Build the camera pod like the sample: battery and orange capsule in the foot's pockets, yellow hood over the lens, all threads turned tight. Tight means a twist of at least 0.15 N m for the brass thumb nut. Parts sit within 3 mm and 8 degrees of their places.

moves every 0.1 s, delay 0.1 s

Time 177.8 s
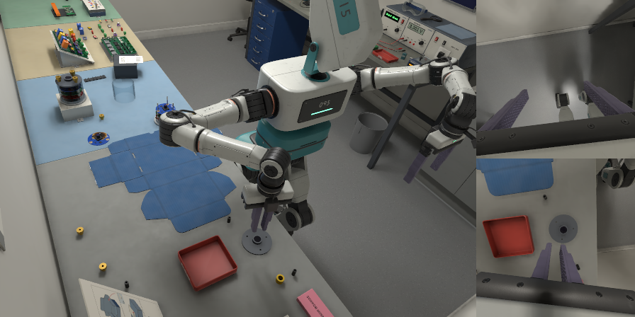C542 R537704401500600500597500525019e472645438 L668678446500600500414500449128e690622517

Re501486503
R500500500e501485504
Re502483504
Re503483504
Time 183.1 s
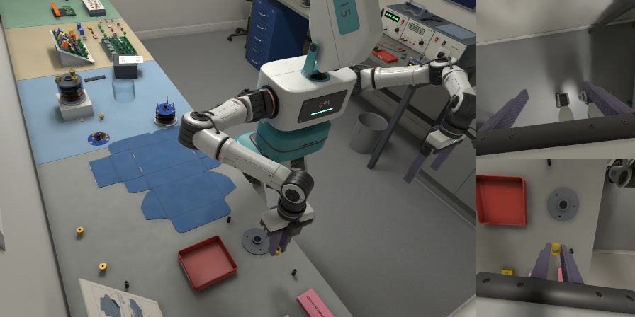C542 R547705388500600499591500541022e481640431 L668678446500600500414500449128e690622517

R476489535
R478494532
R484500523
R490504514
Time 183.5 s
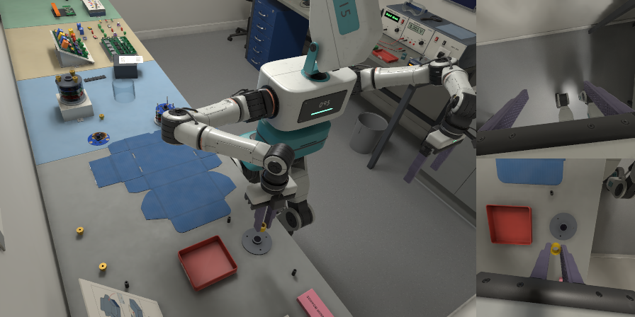C542 R537700402501600499591500541022e470647438 L668678446500600500414500449128e690622517

hold
R499501502
hold
hold
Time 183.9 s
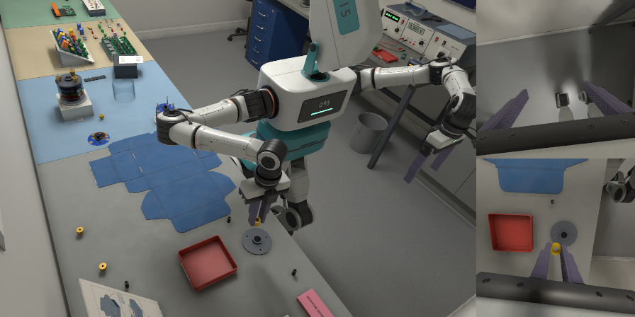C542 R535701405500600500591500541022e469648439 L668678446500600500414500449128e690622517

hold
B496500500
B491500500
B484500500
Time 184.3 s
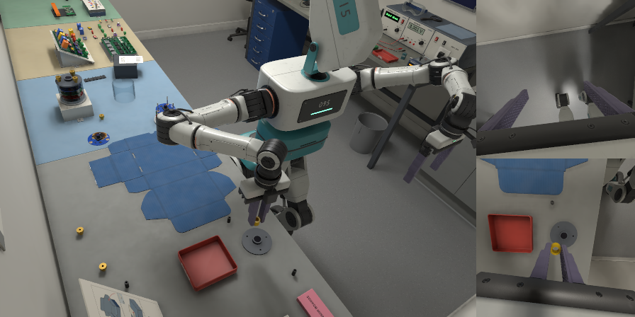C542 R534701406500600500591500541022e469648441 L667679447500600500414500449128e689622518

B478500500
B472500500
B466500500
B461500500
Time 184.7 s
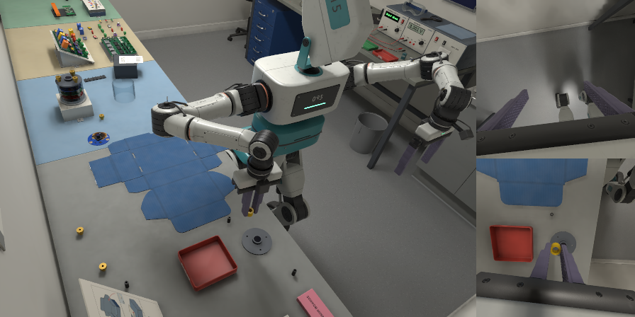C542 R528701416500600500591500541022e463648451 L661679457500600500414500449128e683622529

B456500500
B451500500
B446500500
B442500500
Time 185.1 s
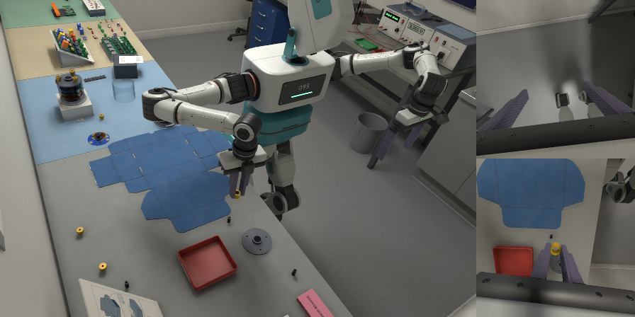C542 R517701435500600500591500541022e452648470 L650679476500600500414500449128e672622547

B439500500
R500500500 B436500500
B433500500
B431500500
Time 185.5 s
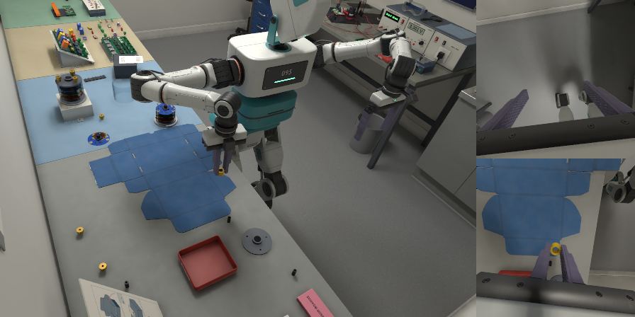C542 R503701459500600500591500541022e437648494 L636679500500600500414500449128e657622572

B429500500
B429500501
B429500501
B429500500
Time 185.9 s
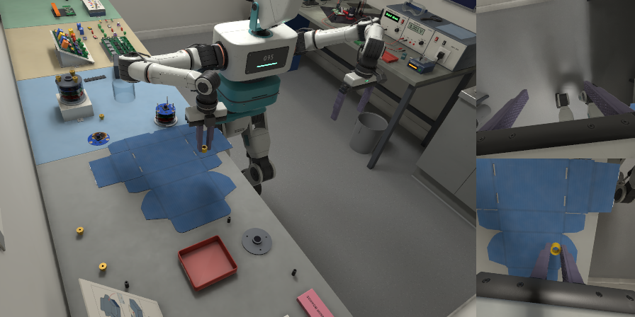C542 R487701487500600500591500542022e422648521 L620678528500600500414500449128e642622599

B429500500
B430500500
B433500500
B436500500
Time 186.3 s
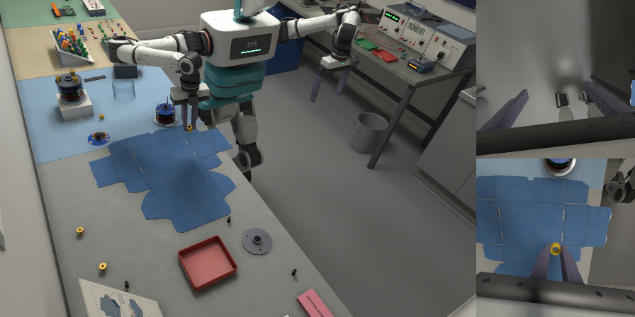C542 R471701513500600500591500541022e406648548 L604678555500600500414500449128e626622626

B438500500
B442500500
B446500500
B450500500
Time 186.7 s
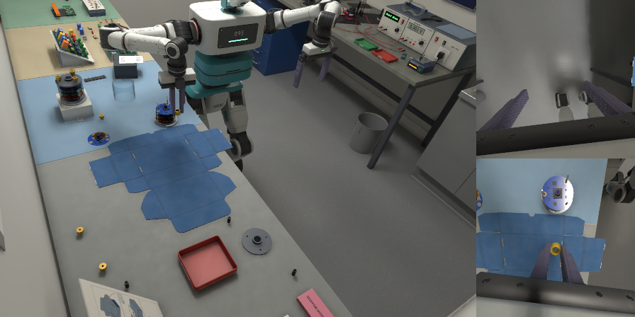C542 R458701536500600500591500541022e393648570 L591678577500600500414500449128e613622648

B455500500
B460500500
B466500500
B472500500
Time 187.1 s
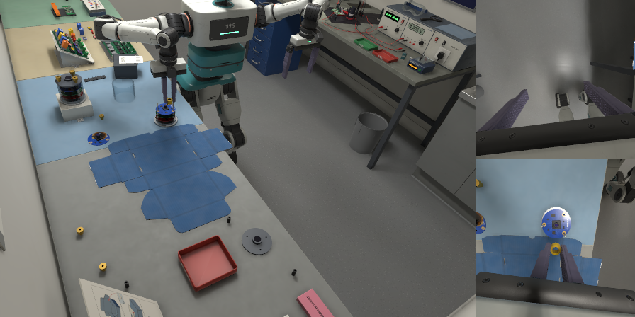C542 R449701552500600500591500541022e383648586 L582678593500600500414500449128e603622664

B478500500
B483500500
B490500500
B496500500
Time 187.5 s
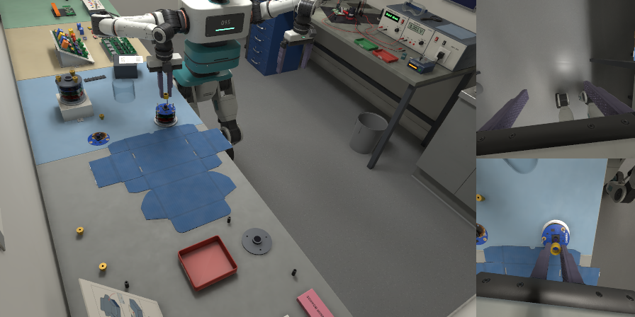C542 R445701558500600500591500541022e379648593 L578678600500600500414500449128e600622671

hold
hold
hold
hold
hold
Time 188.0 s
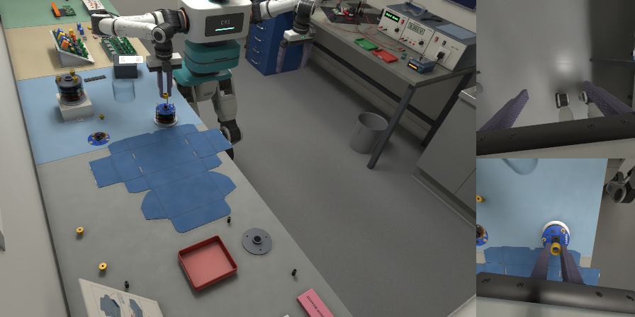C542 R445701558500600500591500541022e379648593 L578678600500600500414500449128e599622671

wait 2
R499507501
R498514502
R498519502
R499520500
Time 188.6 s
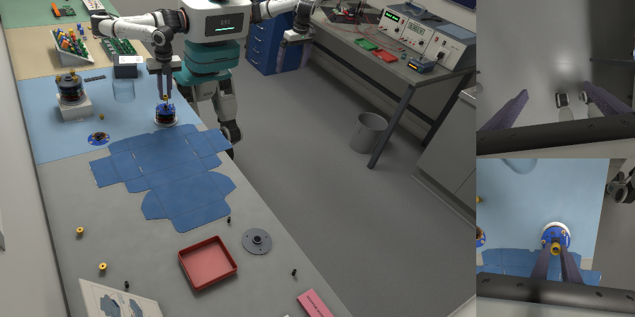C542 R444707559500600500591500541022e378650594 L578678600500600500414500449128e599622671

R500515500
R500509500
R500506500
R500505500
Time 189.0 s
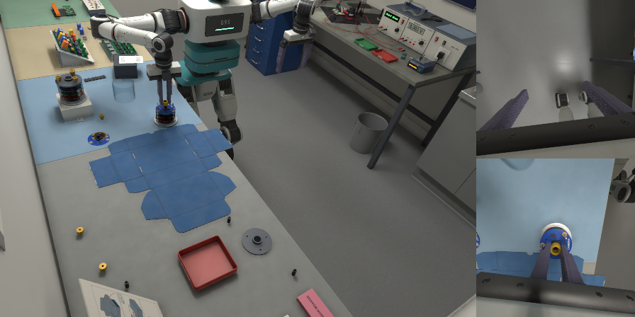C542 R444711559500600500591500542022e378651594 L578678600500600500414500449128e599622671

R500503500
hold
hold
R500503500
R500506500
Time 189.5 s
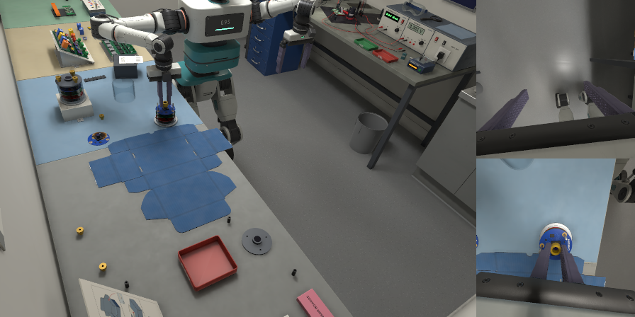C542 R444712559500600500591500542022e378651594 L578678600500600500414500449128e599622671

R500507500
R500506500500500500510
R500503500500500500508
R500501500
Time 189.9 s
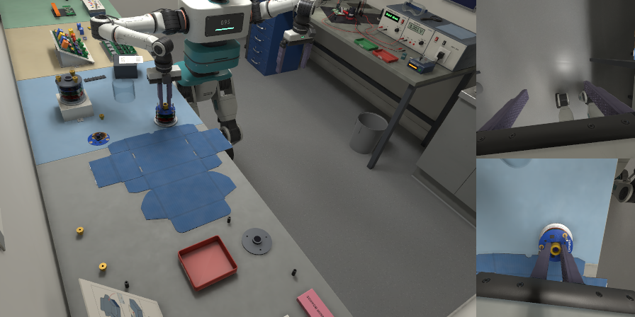C542 R444715559500600500591500541026e378652594 L578678600500600500414500449128e599622671

hold
hold
hold
R500495500
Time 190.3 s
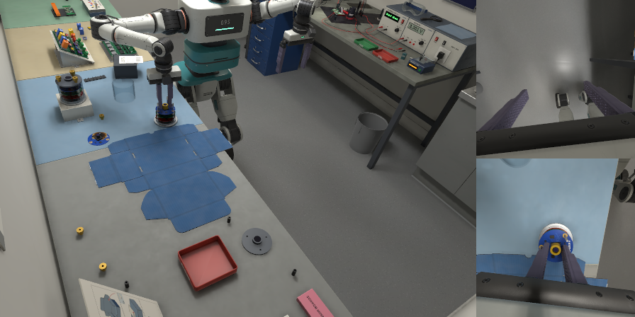C542 R444715559500600500591500541030e378652594 L578678600500600500414500449128e599622671

R500489500
R500480500
R500475500
R500480500
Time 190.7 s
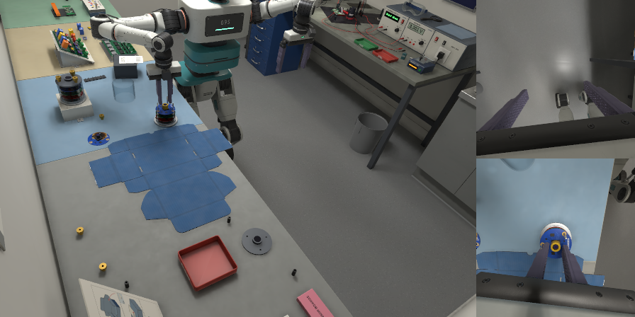C542 R444707559500600500591500541030e378651594 L578678600500600500414500449128e599622671

R500489500
R500495500
hold
hold
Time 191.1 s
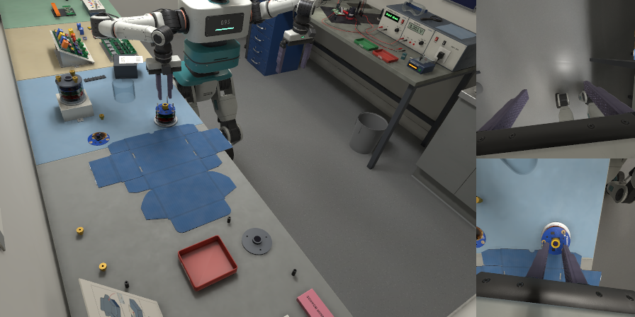C542 R444704559500600500591500541030e379650593 L578678600500600500414500449128e599622671

hold
hold
hold
R500501499
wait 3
B502500500
B506500500
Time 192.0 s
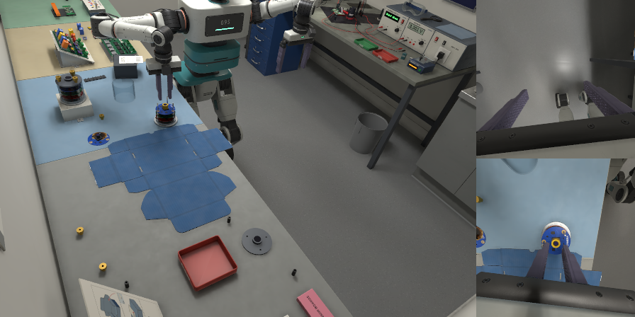C542 R444705559500600500591500542030e379650593 L578678600500600500414500449128e600622670

B511500500
B518500500
B524500500
B530500500
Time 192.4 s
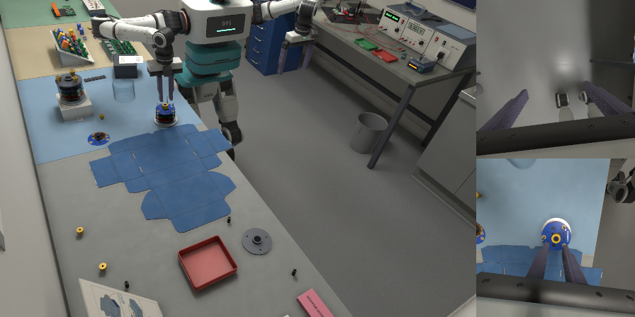C542 R447704554500600500591500541030e382650587 L581678595500600500414500449128e603622664

B535500500
B540500500
B545500500
B550500500
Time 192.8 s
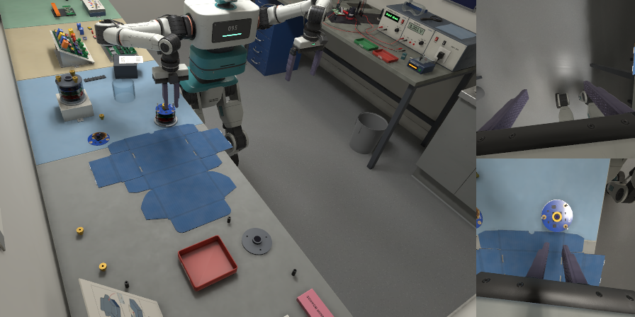C542 R455704539500600500591500541030e391650572 L589678581500600500414500449128e612622649

B554500500
B558500500
B562500500
B565500500
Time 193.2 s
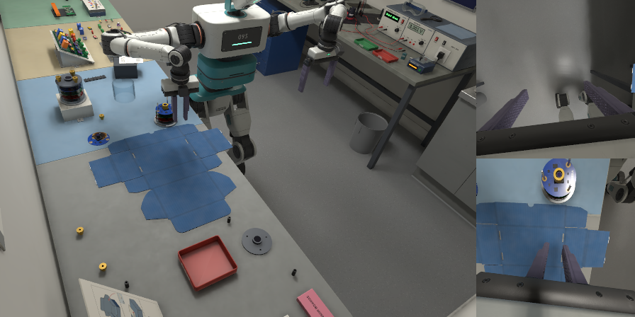C542 R468704518500600500591500541030e404650550 L602678559500600500414500449128e625622627

B567500499
B568500499
B570500500
B571500500
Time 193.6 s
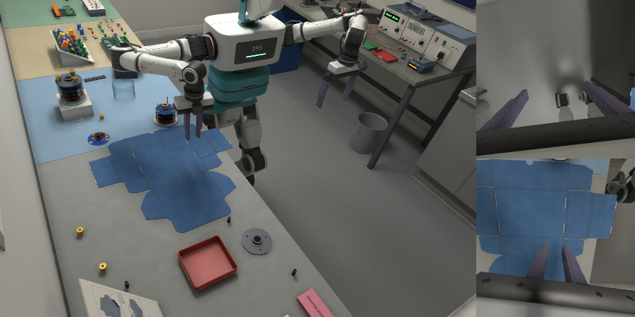C542 R483705492500600500591500541030e420650524 L617678533500600500414500449128e640622601

B572500500
B572500500
B572500500
B570500500
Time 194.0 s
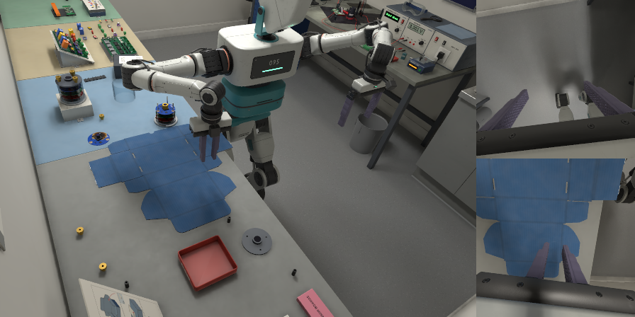C542 R499705465500600500591500541030e436650496 L633678505500600500414500449128e657622573

B569500500
B567500500
B564500500
B561500500
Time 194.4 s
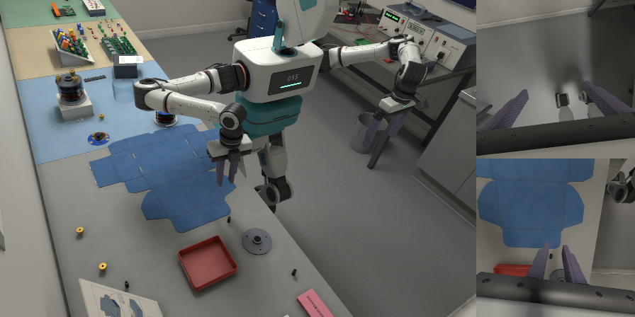C542 R514705438500600500591500541030e451650470 L648678479500600500414500449128e672622547

B557500500
B554500500
B550500500
B545500500
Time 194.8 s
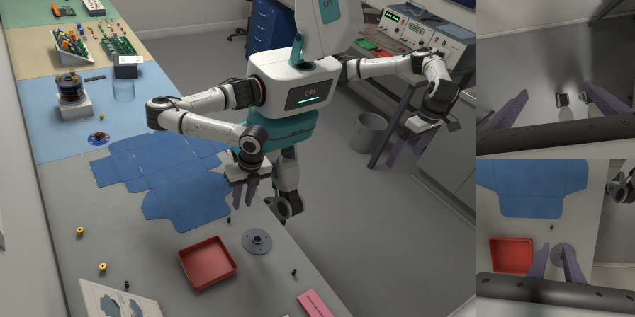C542 R527705417500600500591500541030e463650449 L661678457500600500414500449128e684622526

B539500500
B534500499
B529500499
B524500500
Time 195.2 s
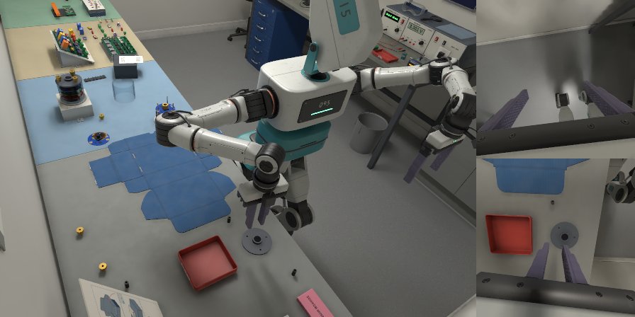C542 R535705402500600500591500541030e471650436 L669678443500600500414500449128e692622513

B518500501
B511500500
B505500500
hold
